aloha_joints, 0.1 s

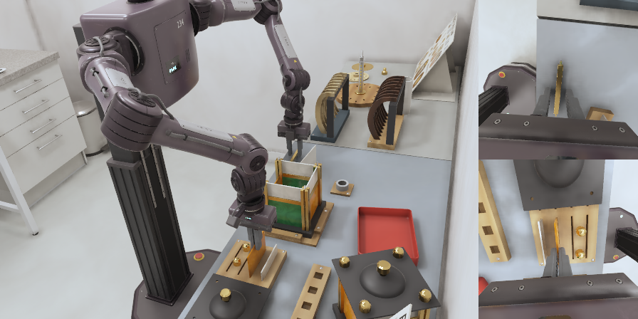R joints 87 45 -124 101 -55 -9 54, 422 -226 91, 0 0 -100, -100 1 0, 2. L joints 73 64 -123 101 -43 -15 31, 345 336 21, 0 0 -100, 100 -2 0, 26. Torso joints 824. Base. Camera 805 -986 882, -40 75 -53, 91 40 -11
[1.266, 1.119, -2.141, 1.756, -0.746, -0.267, 0.544, 0.24, 1.513, 0.783, -2.157, 1.757, -0.955, -0.150, 0.950, 0.02, 0.824, 0.000, 0.000, 0.000]

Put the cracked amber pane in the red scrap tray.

[1.348, 1.210, -2.102, 1.872, -0.867, -0.276, 0.566, 0.20, 1.536, 0.799, -2.147, 1.784, -0.980, -0.146, 0.959, 0.00, 0.824, 0.000, 0.000, 0.000]
